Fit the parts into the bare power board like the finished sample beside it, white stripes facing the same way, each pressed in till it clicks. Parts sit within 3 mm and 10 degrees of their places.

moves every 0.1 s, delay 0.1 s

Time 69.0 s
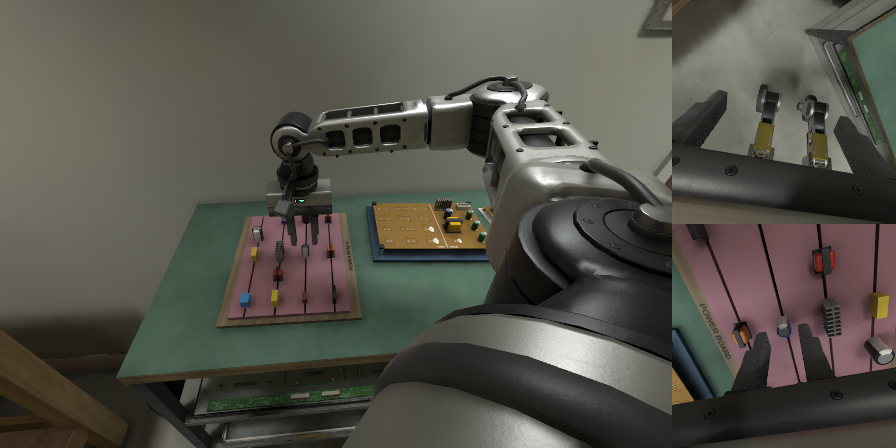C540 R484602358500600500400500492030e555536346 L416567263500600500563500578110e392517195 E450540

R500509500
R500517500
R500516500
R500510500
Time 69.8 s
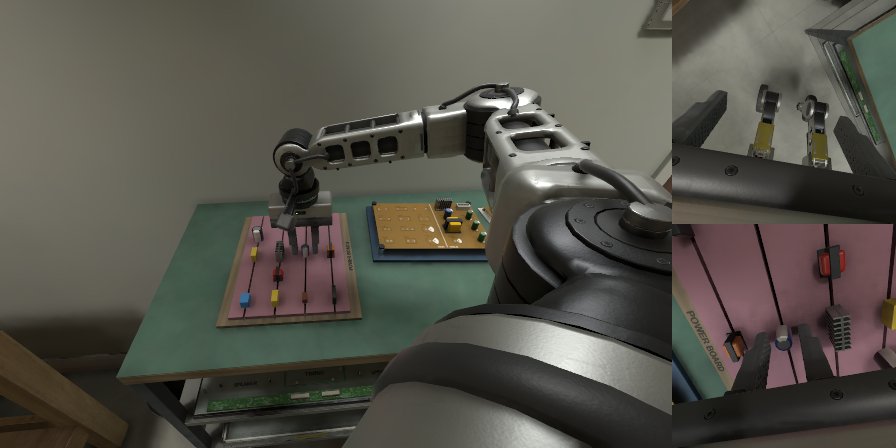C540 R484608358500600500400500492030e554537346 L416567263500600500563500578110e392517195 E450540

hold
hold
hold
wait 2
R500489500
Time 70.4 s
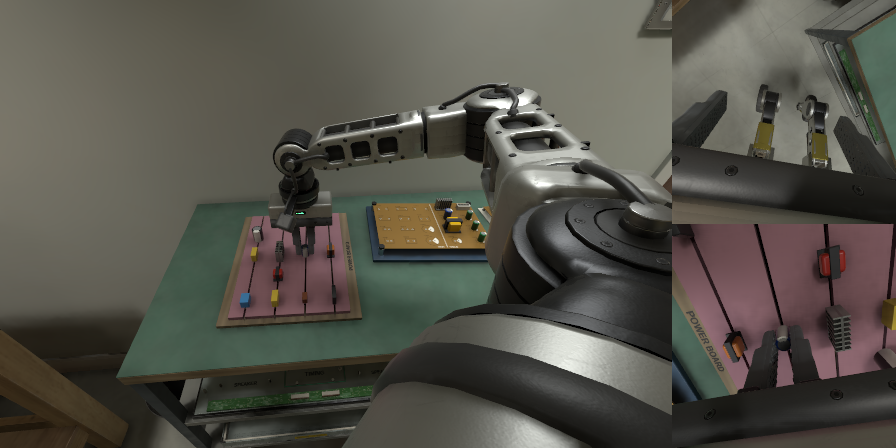C540 R484608358500600500400500492014e554537346 L416567263500600500563500578110e392517195 E450540

R501477500
R507473501500496500500
R515476501500491500500
R528482502500483500500
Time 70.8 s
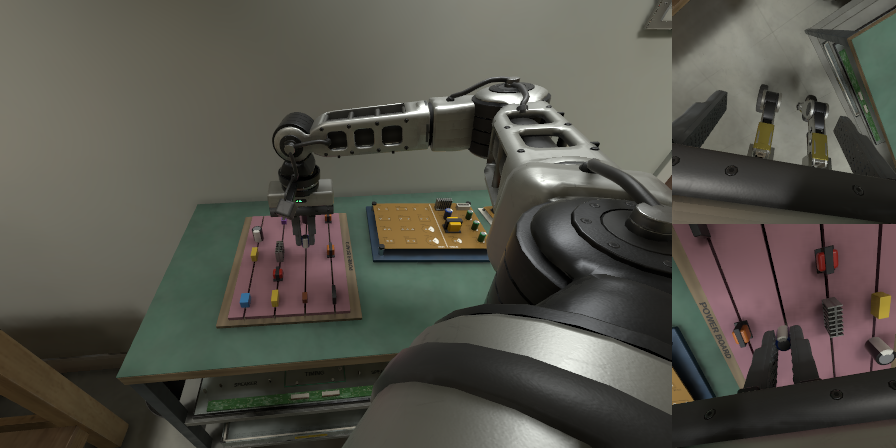C540 R486600358500600500401500490014e556536345 L416567263500600500563500578110e392517195 E450540

R541488503500476500500
R552494505500472500500
R557498505500471500500
R558500505500470499500
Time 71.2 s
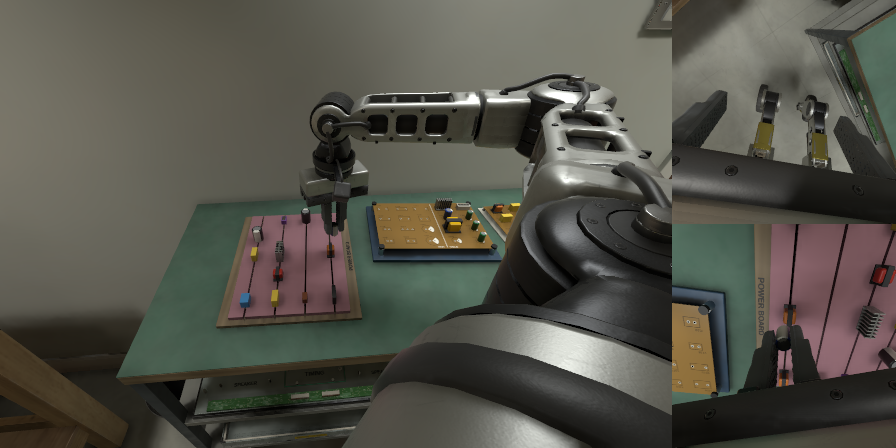C540 R502595360500600500409500458014e572534339 L416567263500600500563500578110e392517195 E450540

R558500505500470499500
R559500505500470500500e536500466
R559500505499470500500e532501465
R558500505500470499500e527501467
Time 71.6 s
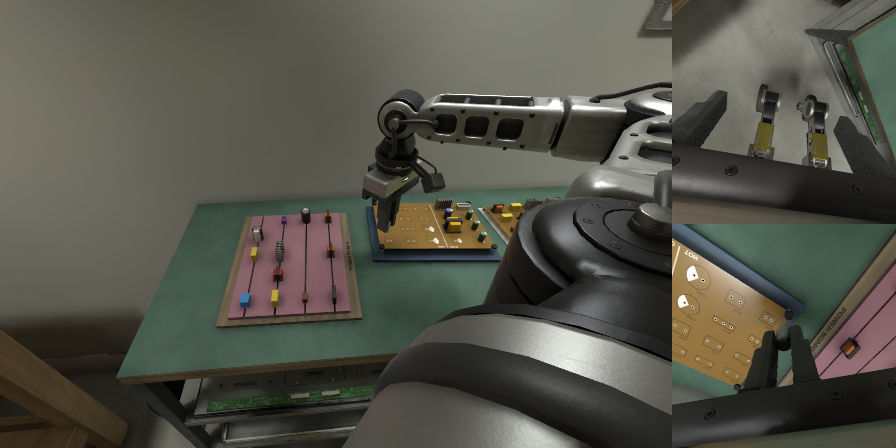C540 R528594362500600500436500423014e590533324 L416567263500600500563500578110e392517195 E450540

R557500506500470499500e523500467
R553500505500470500500e518499471
R546502504500471500500e513500477
R534509503500477499500e509500485
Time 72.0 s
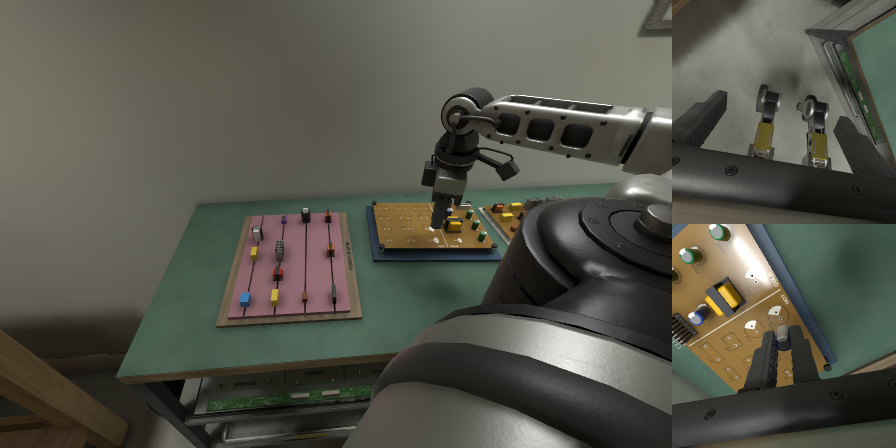C540 R553594365499600500476500403014e600533310 L416567263500600500563500578110e392517195 E450540

R524516502500484499500e505500492
R513518502500492500500e502500498
R505516501e501500500
R501509500e500500501
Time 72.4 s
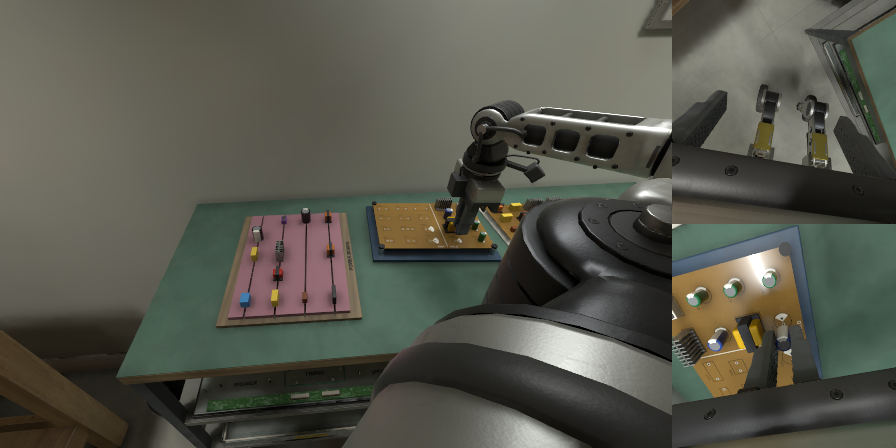C540 R564600366500600500501500400014e602533305 L416567263500600500563500578110e392517195 E450540

Re499501499
hold
R500500500
hold
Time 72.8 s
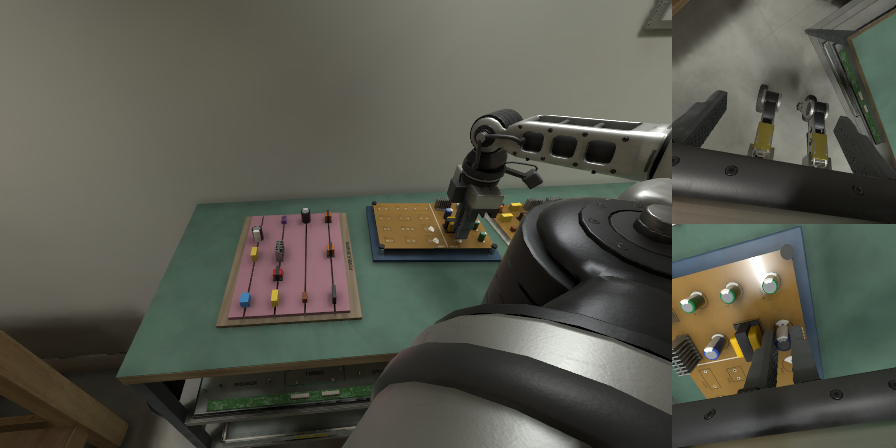C540 R565602366500600500501500400014e602534306 L416567263500600500563500578110e392517195 E450540

R500501500
R500503500
R500504500
R500504500
R500503500
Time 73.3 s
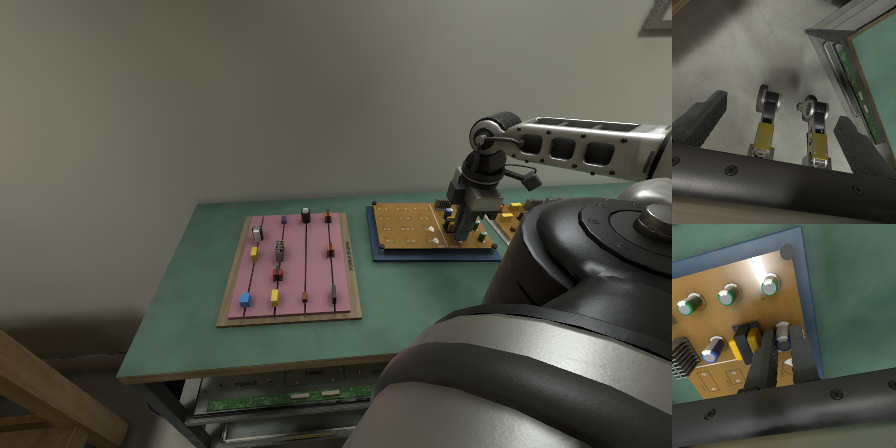C540 R565604366500600500501500400014e602534306 L416567263500600500563500578110e392517195 E450540

hold
hold
hold
R500509500
R500517500
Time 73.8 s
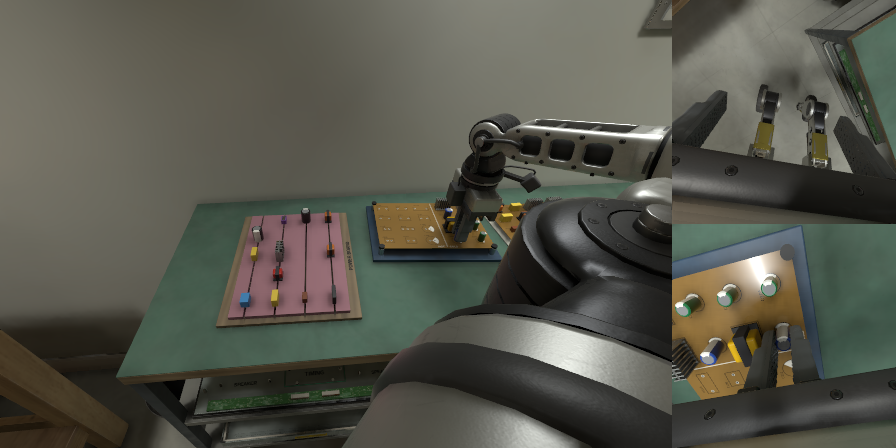C540 R565604366500600500501500400014e602534306 L416567263500600500563500578110e392517195 E450540

R500518500
R500517500499499500500
R500508499
R501498499
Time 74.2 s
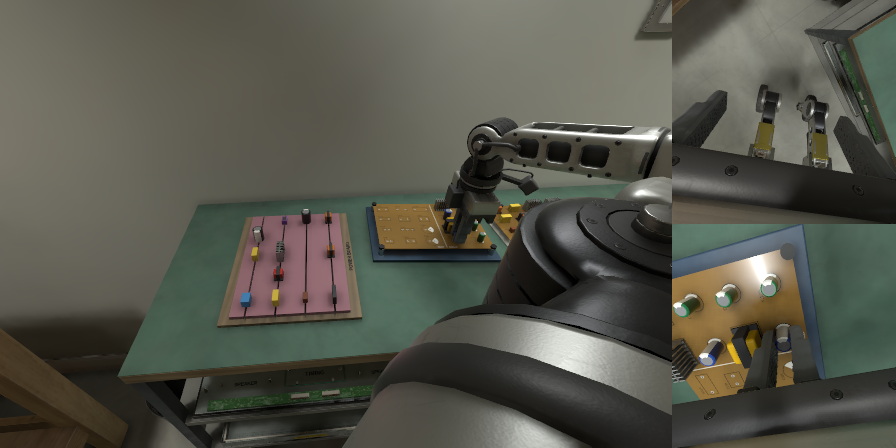C540 R565605367500600501501501400014e602534308 L416568263500600500563499578110e392517196 E450540

R500496500
hold
R500495500
hold
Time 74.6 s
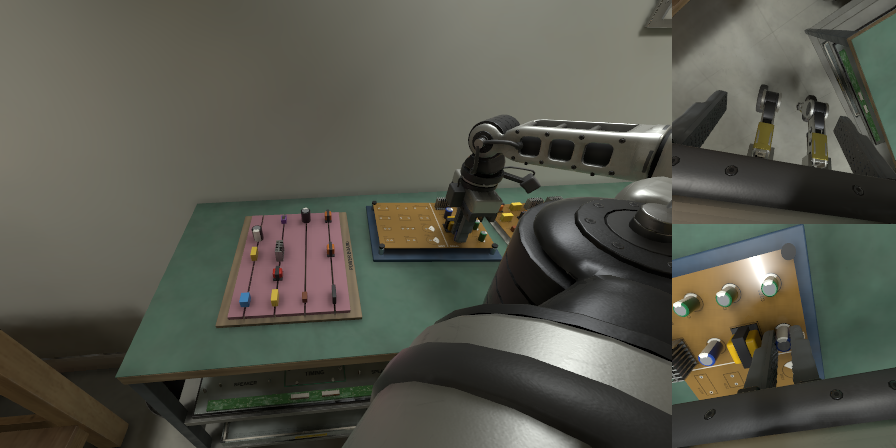C540 R565605366500600500502500400014e602533306 L416567263500600500563500578110e392517195 E450540

R500495500500500500510
R500495500500500500507
R500496499
hold
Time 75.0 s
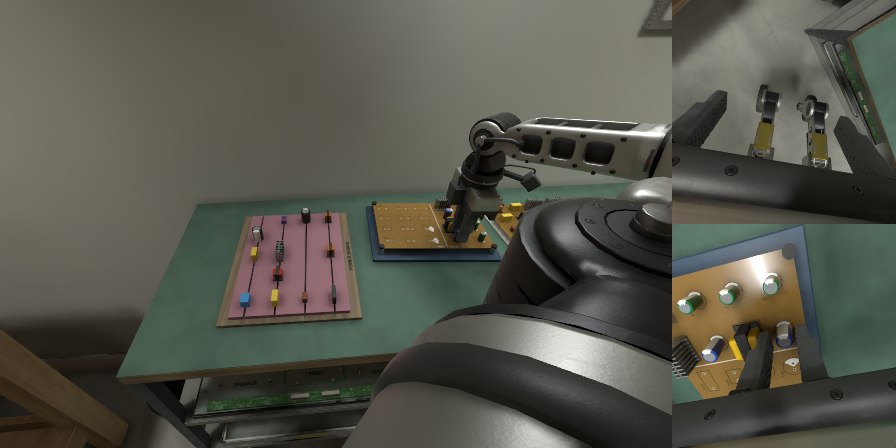C540 R565604366500600500502500400021e602533306 L416567263500600500563500578110e392517195 E450540

R500500500e501503499
R500490500e501503498
R499480500500500500507e501502498
R493484499500497500500
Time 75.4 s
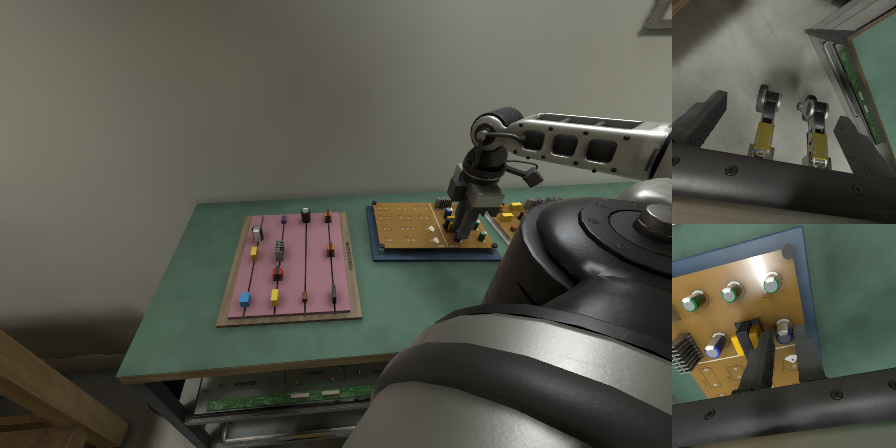C540 R565601366500600500502500400021e602534305 L416567263500600500563500578110e392517195 E450540

R484493498500492500500
R470498497500483499500
R458499497500476500500
R448500496500472500500
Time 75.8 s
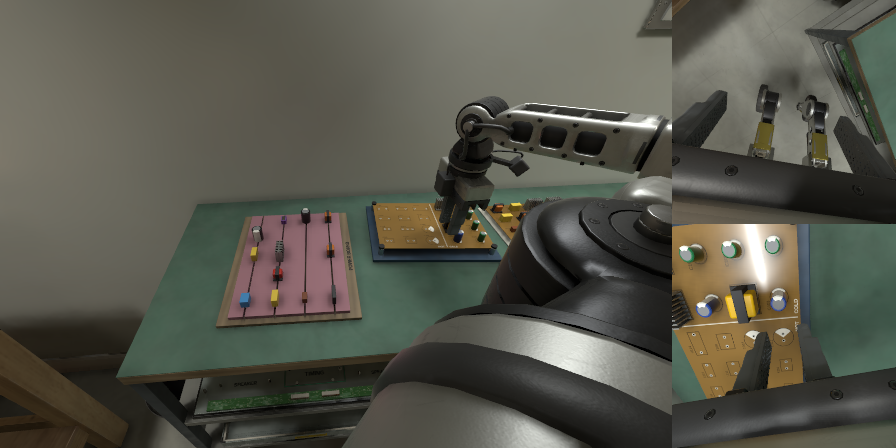C540 R555597365500600500520500402028e601533308 L416567263500600500563500578110e392517195 E450540

R442501495500471500500
R440502494500471500500
R440502495500471500500
R440503495500472500500
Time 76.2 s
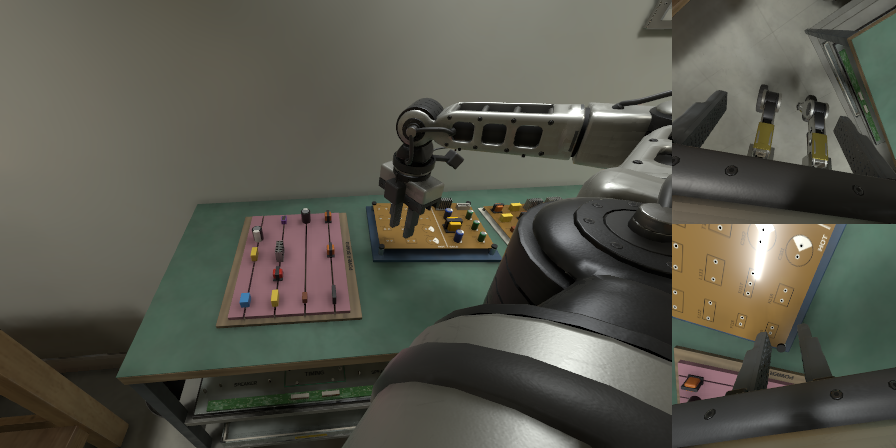C540 R530598362500600500560500420028e592533322 L416567263500600500563500578110e392517195 E450540

R440503495500472500500
R440503495499471501500
R440503495499471501500
R440503495500471500500e450500526
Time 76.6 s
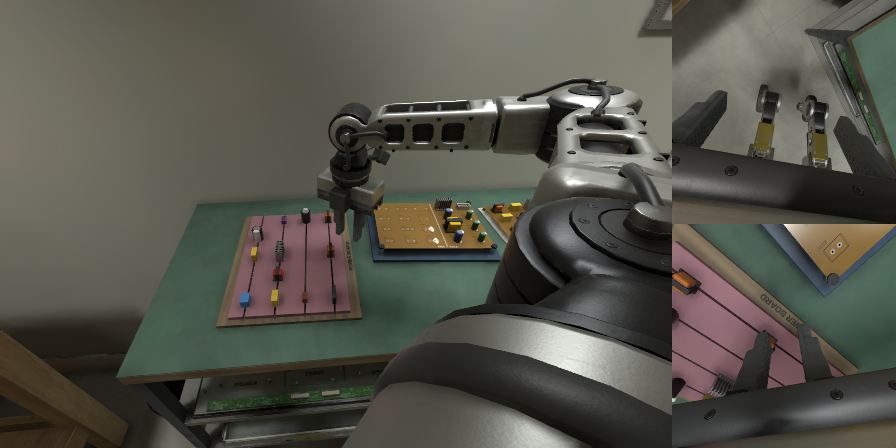C540 R503599360500600499588500453028e574534337 L416567263500600500563500578110e392517195 E450540

R441503495501472500500e448497522
R447503496501474501500e452500515
R456503496500476501500
R469503497500482501500
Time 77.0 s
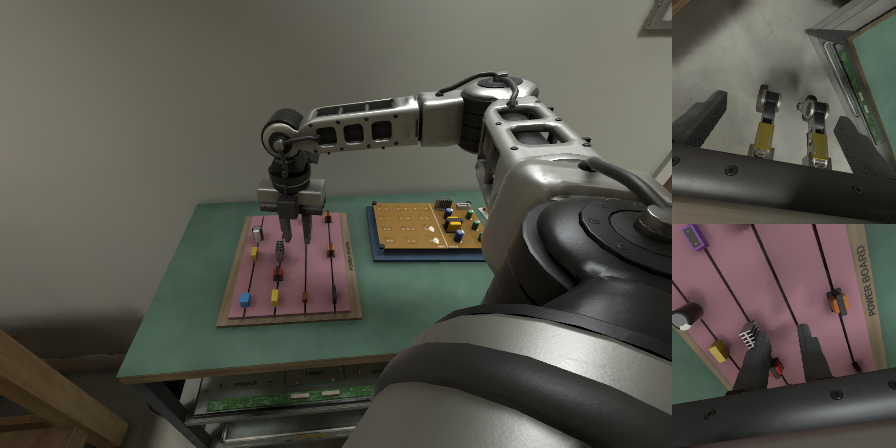C540 R479600358500600500600500493028e552535346 L416567263500600500563500578110e392517195 E450540

R481503498500489500500
R491502499500495500500
hold
hold
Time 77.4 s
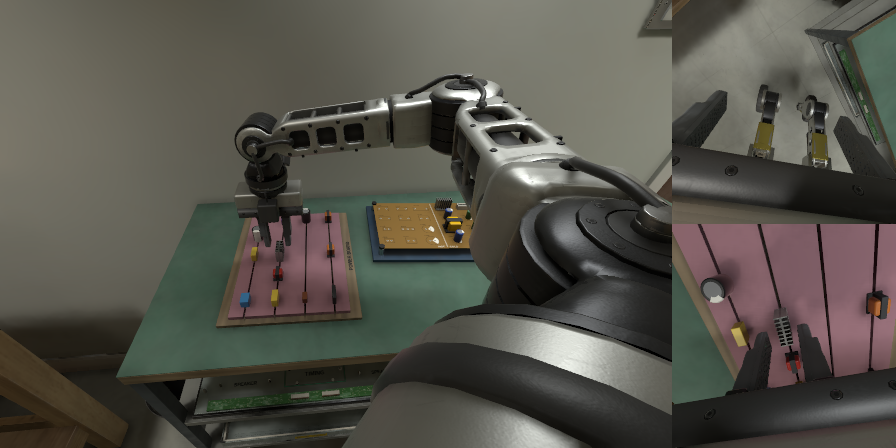C540 R472602357500600500600500508028e542536348 L416567263500600500563500578110e392517195 E450540

hold
hold
R500507501
R500515501
R500515500
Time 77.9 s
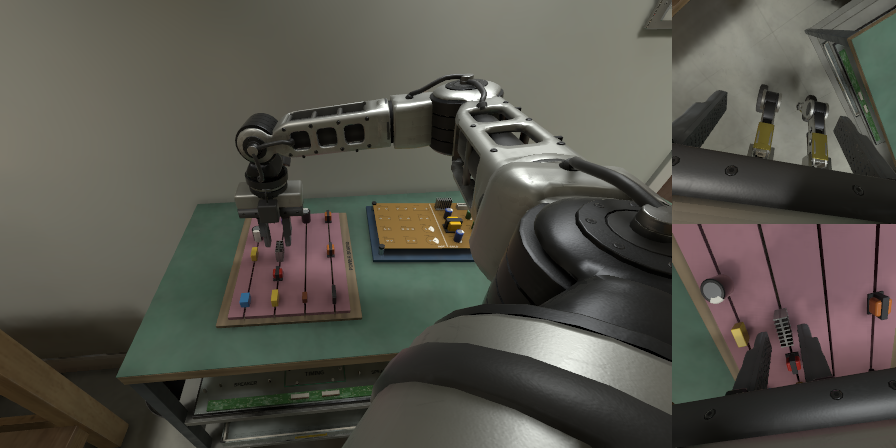C540 R472603357500600500600500508028e542536348 L416567263500600500563500578110e392517195 E450540

R500510499
R500505500
hold
hold
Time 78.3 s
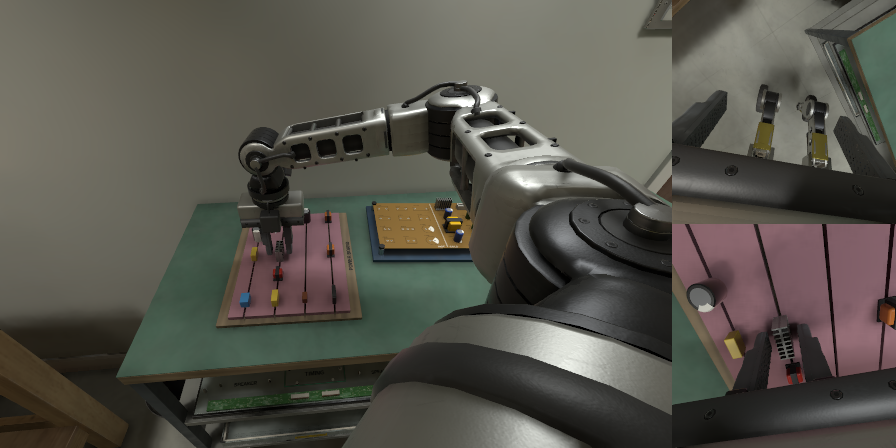C540 R472607357500600500600500508028e542538348 L416567263500600500563500578110e392517195 E450540

R500500499500500500472
hold
R500500500
hold
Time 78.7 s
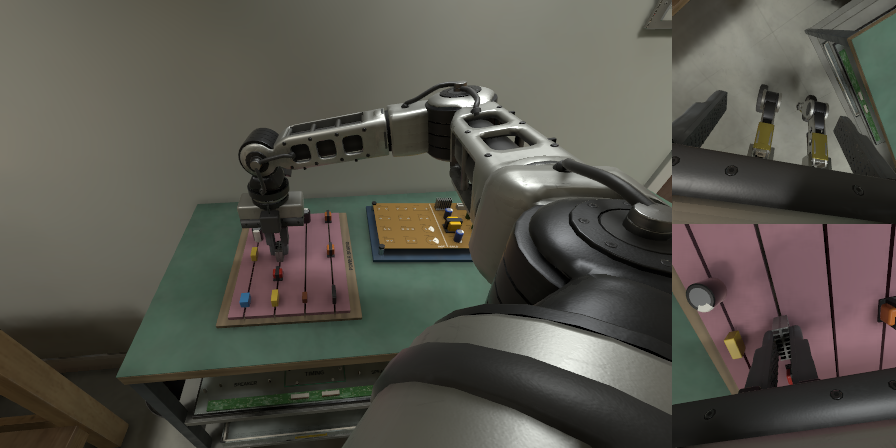C540 R472607357500600500600500508013e542538348 L416567263500600500563500578110e392517195 E450540

hold
hold
R500489500
R501478501
R507473503500504500500
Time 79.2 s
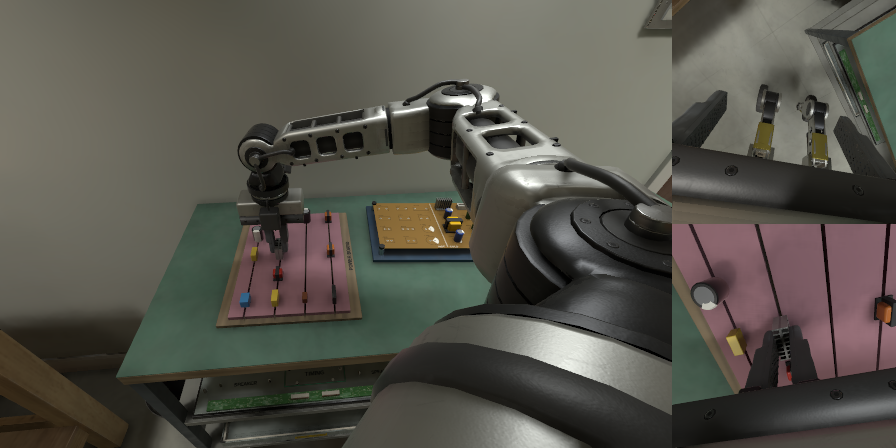C540 R472604357500600500600500508013e542537348 L416567263500600500563500578110e392517195 E450540

R516475507500509500500
R529481513500518500500
R541488519500527500500
R550493524500531500500
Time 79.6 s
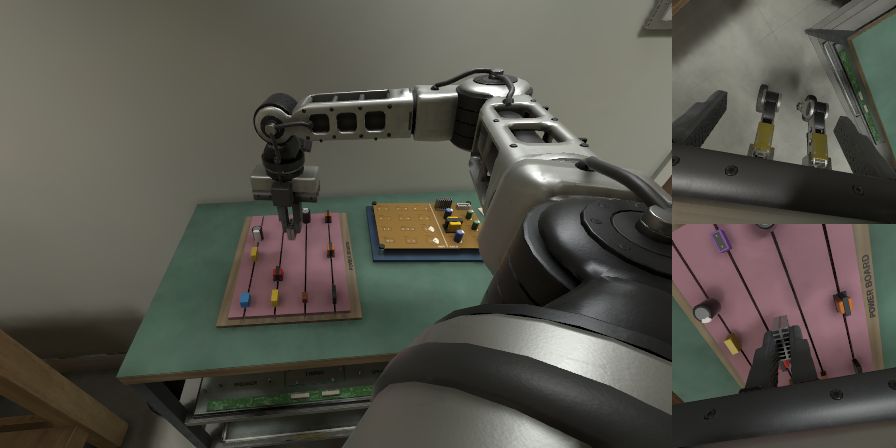C540 R481595361500600500599500487013e550534347 L416567263500600500563500578110e392517195 E450540

R556498526500532500500
R559501526500532500500
R559500526500532500500
R558500527500532499500
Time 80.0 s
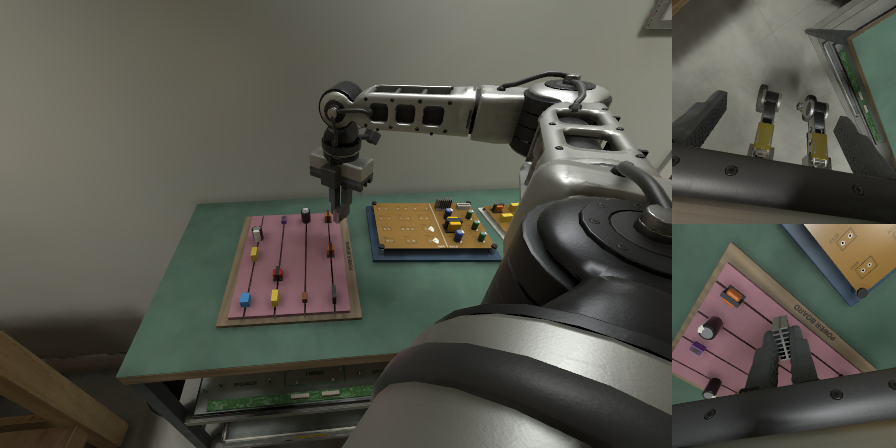C540 R505594373499600500581501442013e568534341 L416567263500600500563500578110e392517195 E450540

R558500527500532499500
R558500526500532500500
R557500526500532500500
R552500524500531499500
